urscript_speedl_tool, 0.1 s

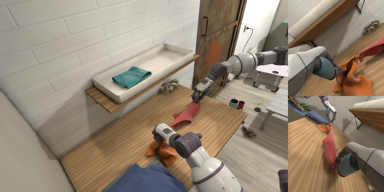R 319 783 908, -17 98 -4, -90 -18 -39, 0, tips 23 62 148, 27 83 157, 5 75 156. L 7 729 547, -28 92 26, 53 38 -76, 0, tips 41 -59 149, 24 -71 155, 7 -57 149. Base. Camera 844, -7 61 79, 99 11 0

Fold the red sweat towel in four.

speedl(in_tool([0.000, -0.010, 0.001, 0.00, 0.00, 0.00]), a=5) # right
rq_move(255) # right
set_thumb([0.000, 0.000, 0.000]) # right
set_index([0.000, 0.000, 0.000]) # right
set_middle([0.000, 0.000, 0.000]) # right
speedl(in_tool([-0.015, 0.004, 0.003, 0.00, 0.00, 0.00]), a=5) # left
rq_move(255) # left
set_thumb([0.000, 0.000, 0.000]) # left
set_index([0.000, 0.000, 0.000]) # left
set_middle([0.000, 0.000, 0.000]) # left
set_base([0.000, 0.000, 0.00])
